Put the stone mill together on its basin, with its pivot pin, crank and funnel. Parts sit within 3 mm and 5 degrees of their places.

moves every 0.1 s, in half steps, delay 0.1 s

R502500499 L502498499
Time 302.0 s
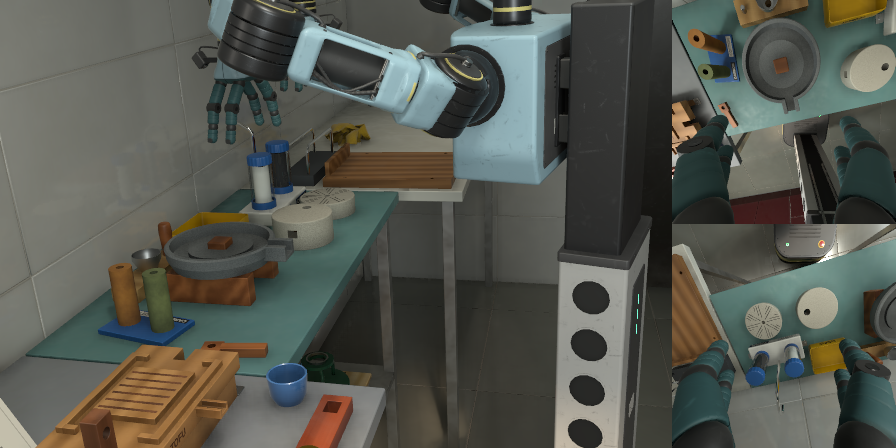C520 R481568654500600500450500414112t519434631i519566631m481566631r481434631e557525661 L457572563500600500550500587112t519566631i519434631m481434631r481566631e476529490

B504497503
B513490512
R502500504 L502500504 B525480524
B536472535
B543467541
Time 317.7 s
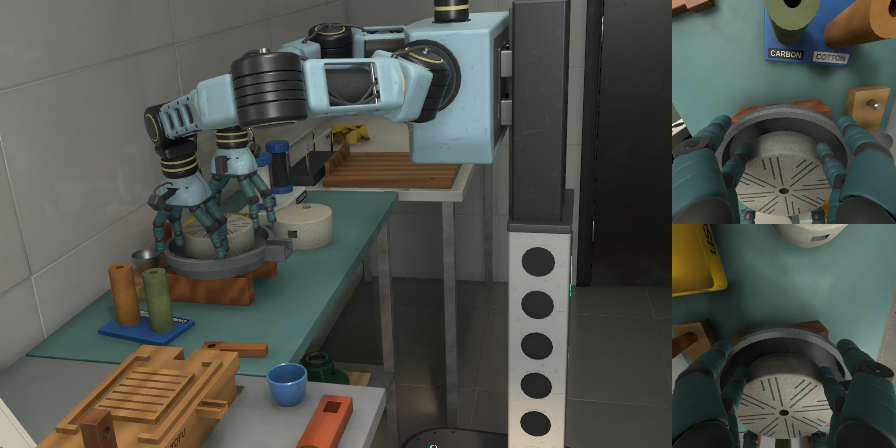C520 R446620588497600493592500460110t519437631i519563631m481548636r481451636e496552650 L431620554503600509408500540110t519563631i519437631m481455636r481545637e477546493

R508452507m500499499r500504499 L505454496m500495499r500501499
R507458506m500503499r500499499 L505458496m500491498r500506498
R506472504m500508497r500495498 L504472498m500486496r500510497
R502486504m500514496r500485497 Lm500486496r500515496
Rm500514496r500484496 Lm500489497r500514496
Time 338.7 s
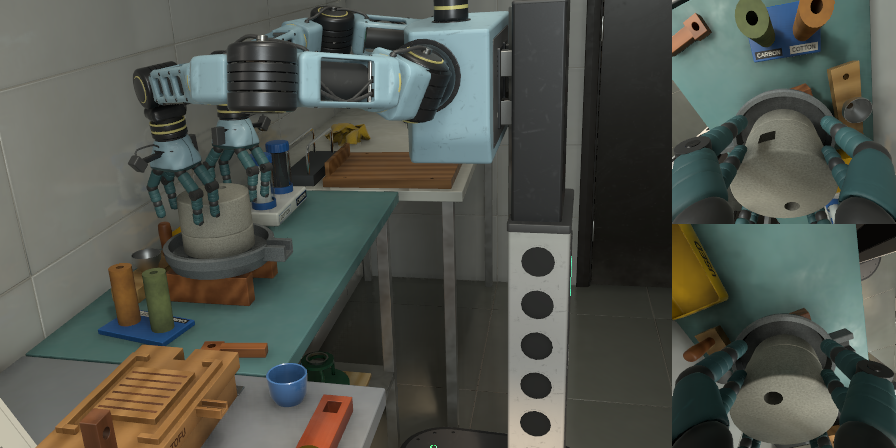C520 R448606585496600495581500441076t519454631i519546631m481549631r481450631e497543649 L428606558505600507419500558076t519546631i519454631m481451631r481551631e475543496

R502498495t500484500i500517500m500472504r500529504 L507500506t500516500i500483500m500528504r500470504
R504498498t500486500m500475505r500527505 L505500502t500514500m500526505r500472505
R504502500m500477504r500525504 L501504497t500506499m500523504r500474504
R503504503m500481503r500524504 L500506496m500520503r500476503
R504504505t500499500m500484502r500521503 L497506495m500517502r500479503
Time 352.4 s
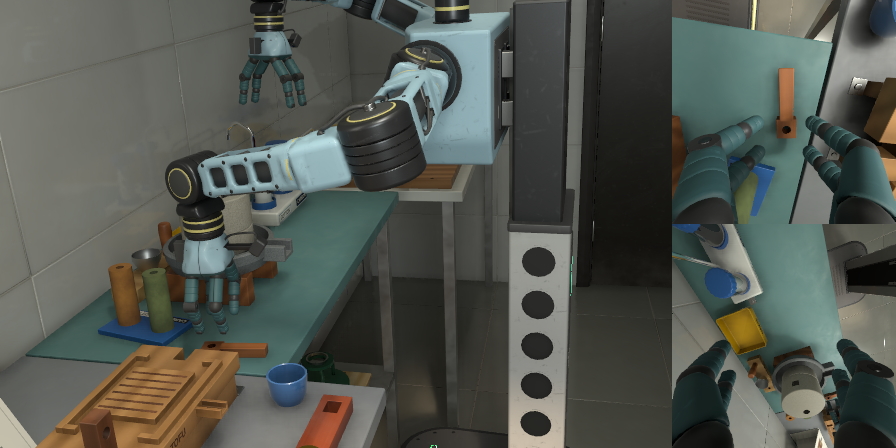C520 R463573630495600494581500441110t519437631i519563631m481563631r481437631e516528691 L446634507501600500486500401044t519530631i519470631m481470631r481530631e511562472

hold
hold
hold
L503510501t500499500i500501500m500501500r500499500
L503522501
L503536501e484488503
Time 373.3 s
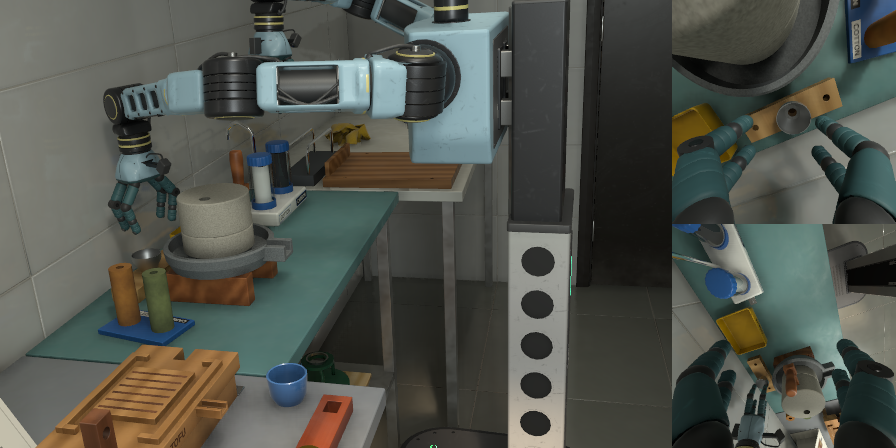C520 R463573630495600494581500441110t519437631i519563631m481563631r481437631e516528691 L402620585501600500434501425064t519540631i519460631m481460631r481540631e459552535

hold
L501506497
hold
hold
L503510501500502500500t500499500i500501500m500501500r500499500
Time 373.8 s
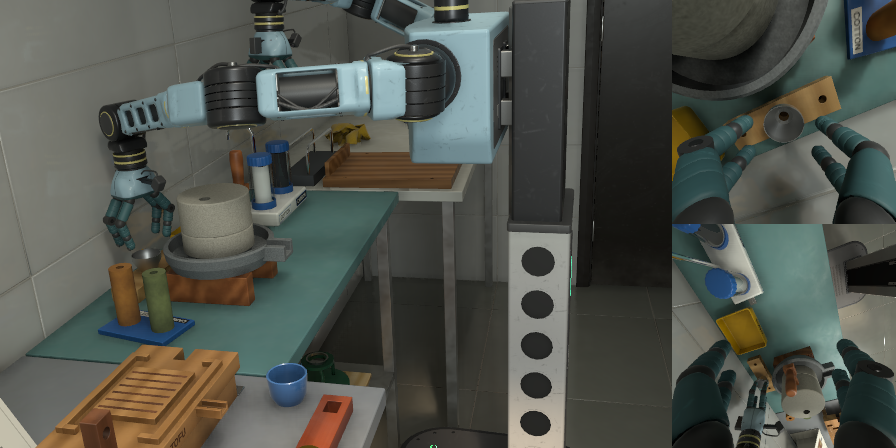C520 R464573630495600494581500441110t519437631i519563631m481563631r481437631e516528691 L400625583500600500433500425064t519540631i519460631m481460631r481540631e459555536

L503520501t500495500i500507500m500507500r500493500
L503534501t500499500i500501500m500501500r500499500
L502540499t500499500m500501500
L504540498i500498500r500502500
L504532498i500499500
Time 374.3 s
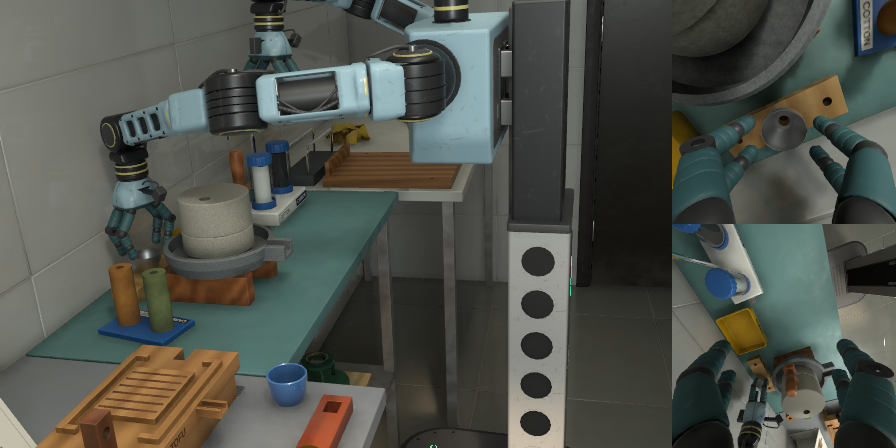C520 R464573630495600494581500441110t519437631i519563631m481563631r481437631e516528691 L400631583501600500433500426060t519538631i519462631m481463631r481538631e459558537

hold
hold
hold
Lt500495500i500505500m500505500r500495500
L502500499
Lt500495500i500505500m500505500r500495500
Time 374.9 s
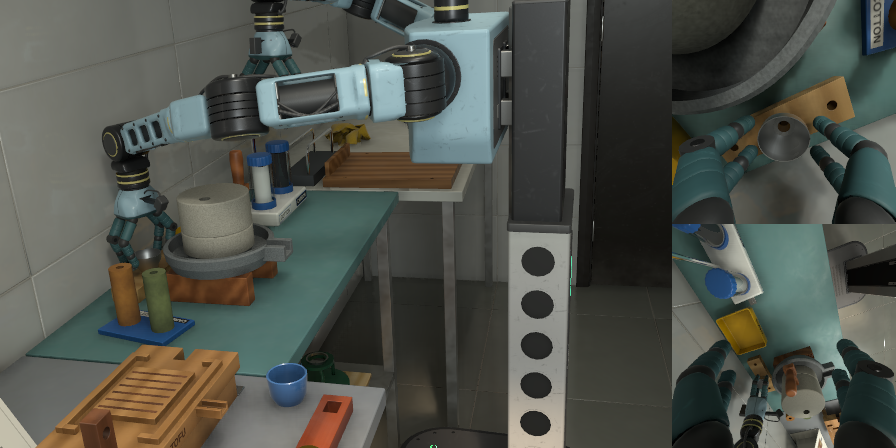C520 R464573630495600494581500441110t519437631i519563631m481563631r481437631e516528691 L400634583500600500433500426058t519537631i519462631m481463631r481537631e459560538

Lt500495500i500505500m500505500r500495500
L504498500t500495500i500505500m500505500r500495500
Lt500495500i500505500m500505500r500495500
Lt500496500i500505500m500505500r500495500
Lt500499500i500505500m500501500r500495500
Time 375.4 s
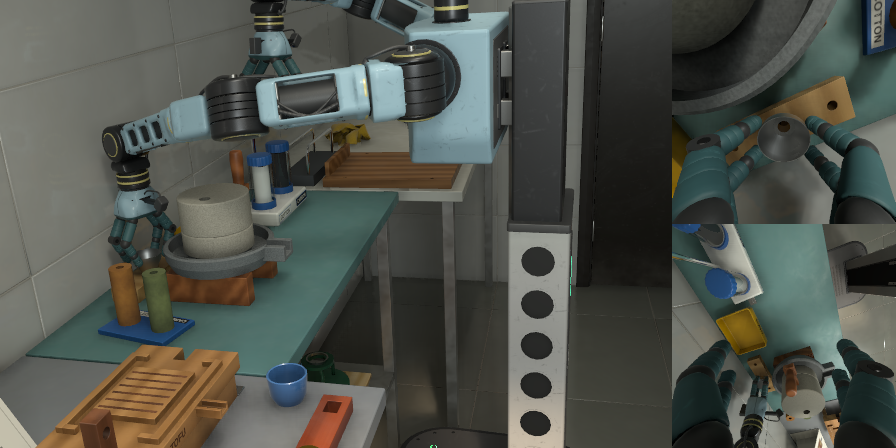C520 R464573630495600494581500441110t519437631i519563631m481563631r481437631e516528691 L400634583500600500433500426043t519529631i519470631m481470631r481530631e459560538

Lt500498500i500503499m500504499r500496499
Lt500495499i500508498m500509498r500492498
hold
Lr500492498
hold
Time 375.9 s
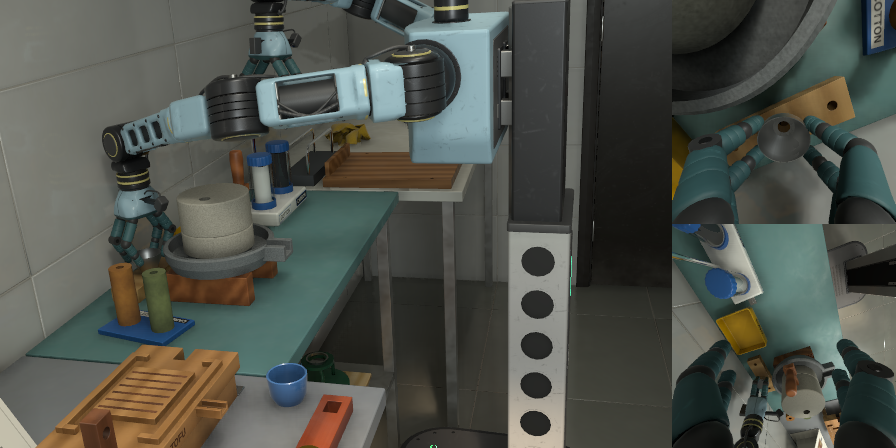C520 R464573630495600494581500441110t519437631i519563631m481563631r481437631e516528691 L400634583500600500433500426040t519527631i519472631m481472631r481528631e459560538

hold
L502486499
L502472499
L504454500
L506440499501500502500
L510416493504498505500
L519392484505498506500
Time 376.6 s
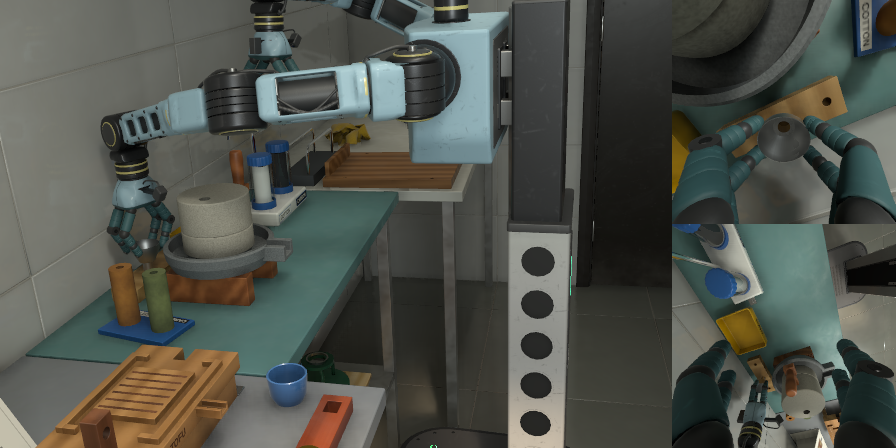C520 R463573630495600494581500441110t519437631i519563631m481563631r481437631e516528691 L400628583500600500433500426040t519527631i519472631m481472631r481528631e459557536

L534370473505496506500e512430431
L547360463504498505500e521428422
L562358454503498503500
L575364448
L593384444499500498500
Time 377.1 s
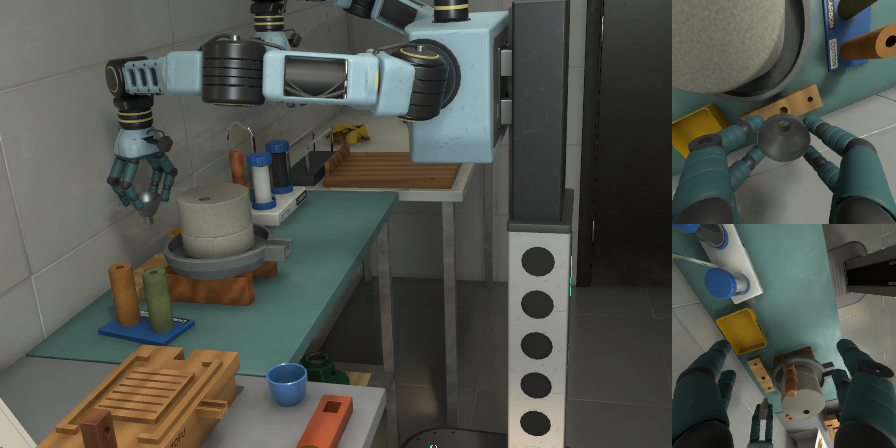C520 R464573630495600494581500441110t519437631i519563631m481563631r481437631e516528691 L407602578495600504434499425040t519527631i519472631m481472631r481528631e463543520

L609410441496502495500
L616450446494502492500
L611484453493502490500
L584506468494502492500
L557514480495502494500
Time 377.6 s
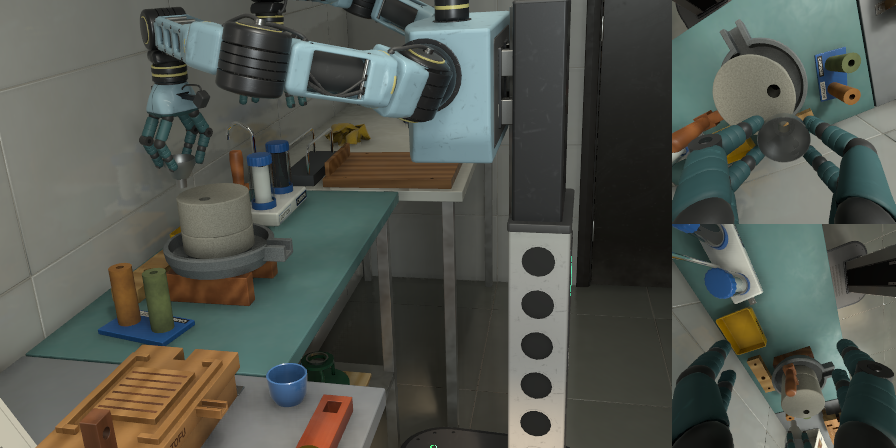C520 R464573630495600494581500441110t519437631i519563631m481563631r481437631e516528691 L429585566497600502434499425040t519527631i519472631m481472631r481528631e473538501

L532512492
L516508497
hold
hold
hold
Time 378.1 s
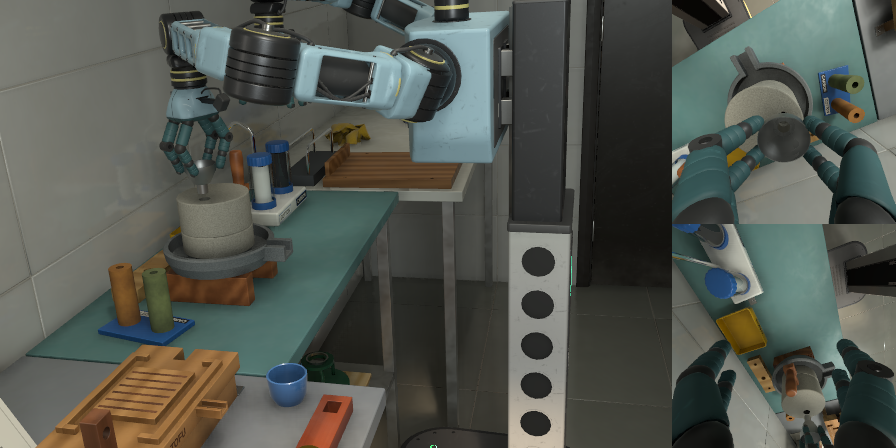C520 R463573630495600494581500441110t519437631i519563631m481563631r481437631e516528691 L436587563499600500433499426040t519527631i519472631m481472631r481528631e475539498

hold
L501504502501500497500
L501508502
L501514502
L503516501
L504520500e499500503
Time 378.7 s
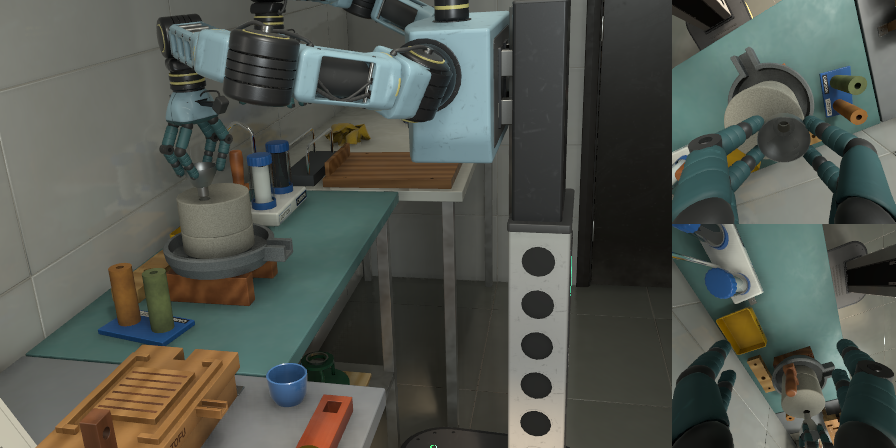C520 R463573630495600494581500441110t519437631i519563631m481563631r481437631e516528691 L436589563501600500433501426040t519527631i519472631m481472631r481528631e475540498

L504522500
L503524501
L503522501
L503516501
hold
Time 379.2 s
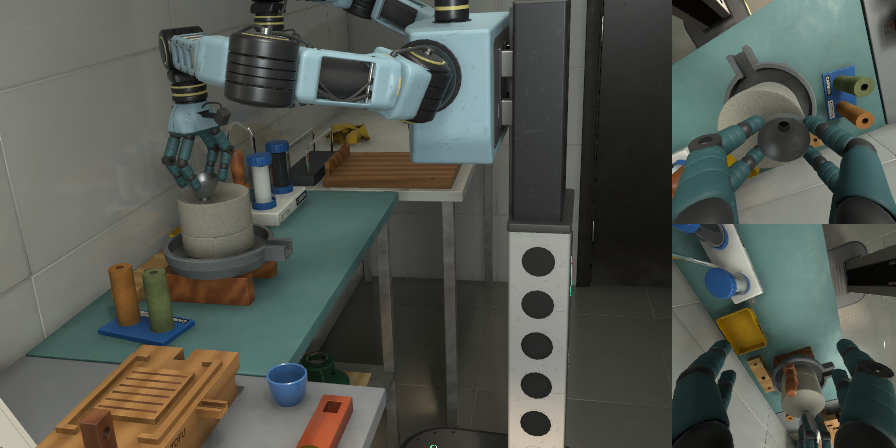C520 R464573630495600494581500441110t519437631i519563631m481563631r481437631e516528691 L436594563501600500433501426040t519527631i519472631m481472631r481528631e475540498

hold
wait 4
L501498502
hold
hold
hold
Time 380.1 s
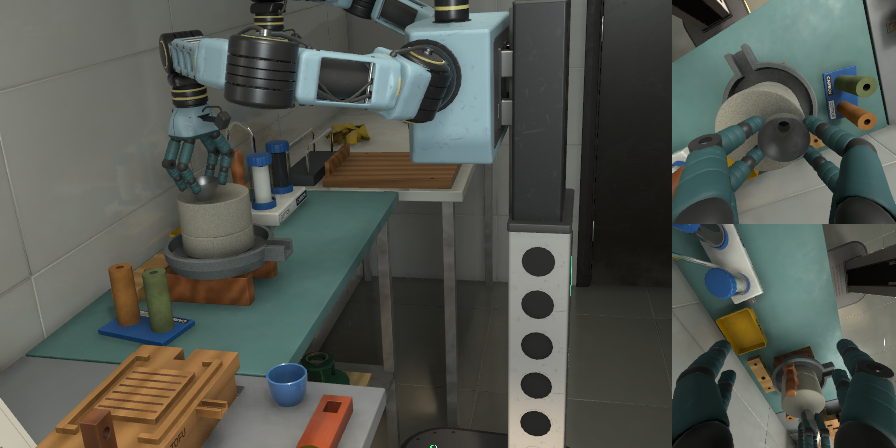C520 R463573630495600494581500441110t519437631i519563631m481563631r481437631e516528691 L436595564501600500433500426039t519527631i519472631m481472631r481528631e474541498

Lt500497499i500506499m500506499r500494499
Lt500499500i500502500m500502500r500498500
Lt500501500i500499500m500499500r500501500
L503500501t500503500i500497500m500497500r500503500
Lt500505500i500495500m500495500r500505500
Lt500507500i500494500m500494500r500506500
Lt500505500i500496500r500504500
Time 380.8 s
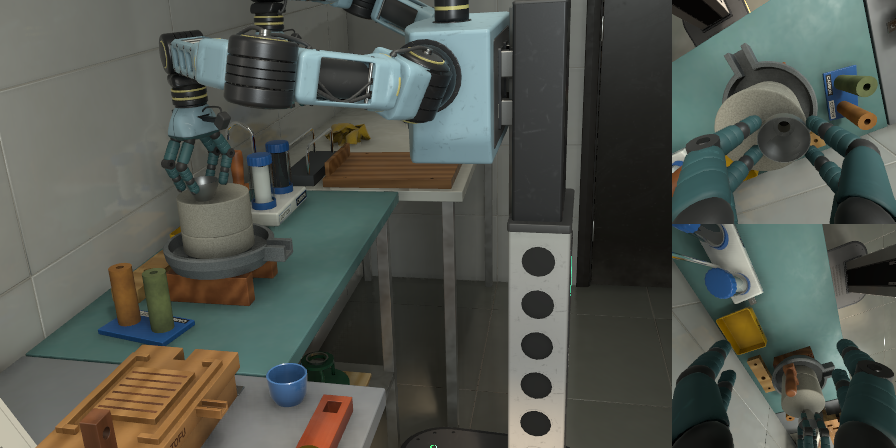C520 R463573630495600494581500441110t519437631i519563631m481563631r481437631e516528691 L436595564501600500433500426047t519531631i519468631m481468631r481532631e474541498

Lm500498500
L503496501t500506500i500494500m500494500r500506500
L503486501t500513500i500487500m500487500r500513500
L504472498
L509456491i500491500m500491500r500509500
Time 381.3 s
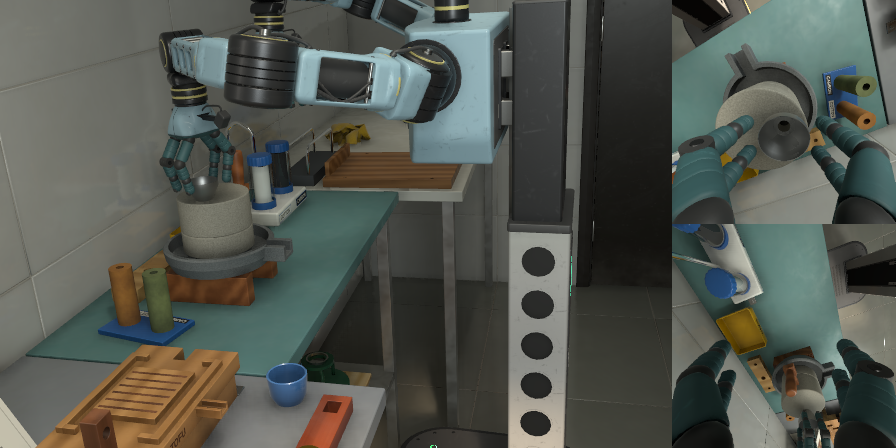C520 R463573630495600494581500441110t519437631i519563631m481563631r481437631e516528691 L436594564501600500433501426069t519543631i519458631m481458631r481542631e474541498

L517444479
L533432452
L547426430
L553428418
L552436421
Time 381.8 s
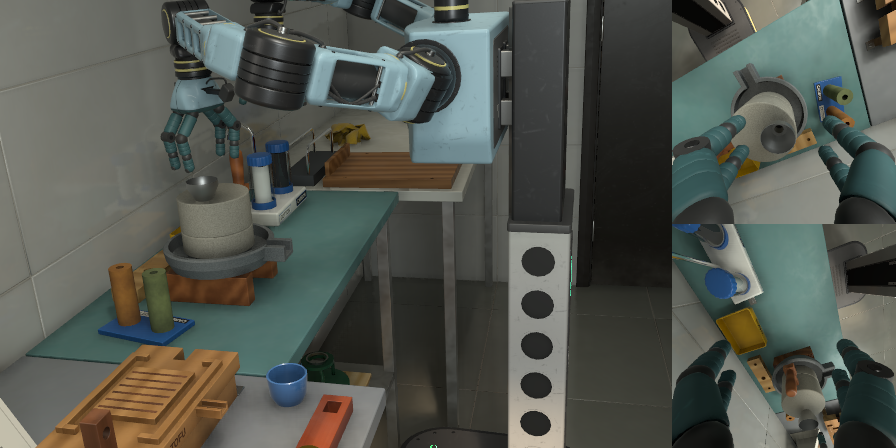C520 R463573630495600494581500441110t519437631i519563631m481563631r481437631e516528691 L441581555500600501433500426079t519548631i519452631m481452631r481548631e480540492

L539450438
L529466458
L517482479
L509492491
hold
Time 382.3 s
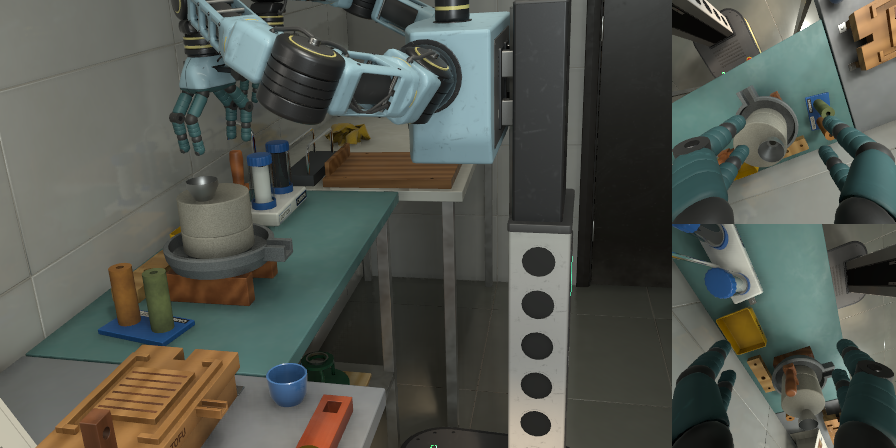C520 R463573630495600494581500441110t519437631i519563631m481563631r481437631e516528691 L448572544500600501433501426079t519548631i519452631m481452631r481548631e488542484

hold
hold
hold
hold
hold
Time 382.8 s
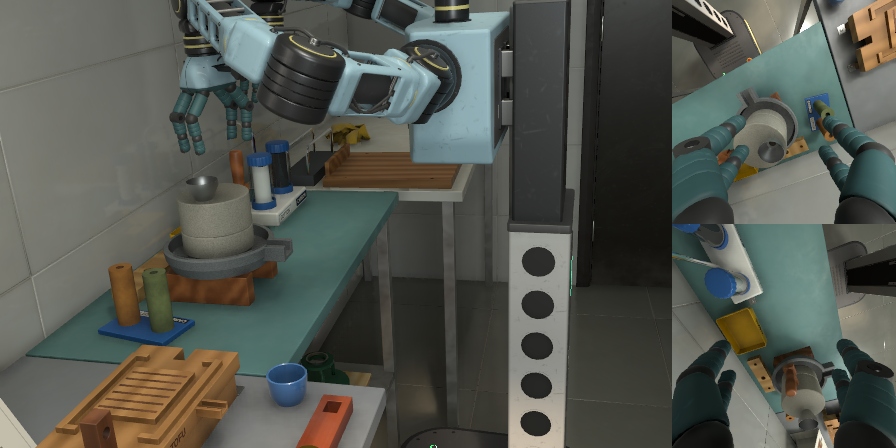C520 R463573630495600494581500441110t519437631i519563631m481563631r481437631e516528691 L448572544501600500433501426079t519548631i519452631m481452631r481548631e488542484

hold
hold
hold
hold
hold
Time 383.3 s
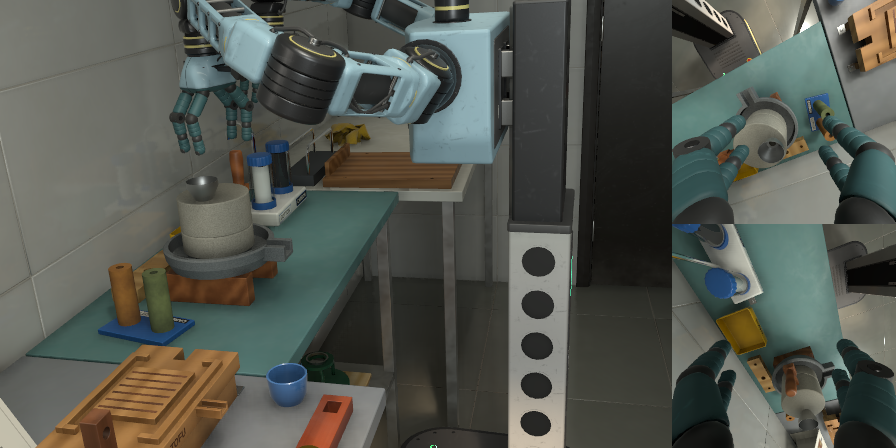C520 R463573630495600494581500441110t519437631i519563631m481563631r481437631e516528691 L448572544501600500433501426079t519548631i519452631m481452631r481548631e488542484

done
